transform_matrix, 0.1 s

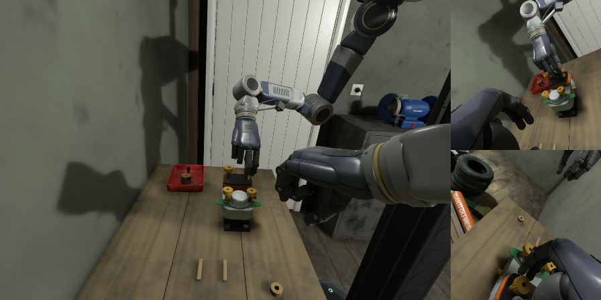R 427 -46 134, 1 0 -100, 1 100 0, 29, tips 15 25 124, 24 68 125, 6 69 126, -10 40 66, -22 39 59. L 396 245 227, 15 -27 -95, -47 82 -31, 32, tips 15 -23 124, 24 -70 126, 7 -70 125, -10 -40 66, -21 -39 60. Base. Camera 534 518 430, -6 -92 -39, -100 4 6
right matrix: -1.000 0.009 0.010 0.427 0.009 1.000 -0.005 -0.046 -0.010 -0.005 -1.000 0.134; gripper: 0.029; thumb: 0.015 0.025 0.124; index: 0.024 0.068 0.125; middle: 0.006 0.069 0.126; ring: -0.010 0.040 0.066; little: -0.022 0.039 0.059
left matrix: -0.866 -0.475 0.154 0.396 -0.499 0.824 -0.267 0.245 0.000 -0.308 -0.951 0.227; gripper: 0.032; thumb: 0.015 -0.023 0.124; index: 0.024 -0.070 0.126; middle: 0.007 -0.070 0.125; ring: -0.010 -0.040 0.066; little: -0.021 -0.039 0.060
base: 0.000 0.000 0.000

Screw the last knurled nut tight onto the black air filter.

right matrix: -0.891 -0.454 0.001 0.428 -0.454 0.891 -0.001 -0.045 0.000 -0.002 -1.000 0.135; index: 0.024 0.069 0.125; middle: 0.006 0.068 0.125; ring: -0.010 0.040 0.065; little: -0.021 0.040 0.059
left matrix: -0.867 -0.475 0.153 0.396 -0.499 0.824 -0.267 0.245 0.000 -0.308 -0.951 0.227; thumb: 0.016 -0.023 0.124; index: 0.024 -0.070 0.125; middle: 0.007 -0.071 0.125; ring: -0.010 -0.041 0.065; little: -0.021 -0.039 0.059
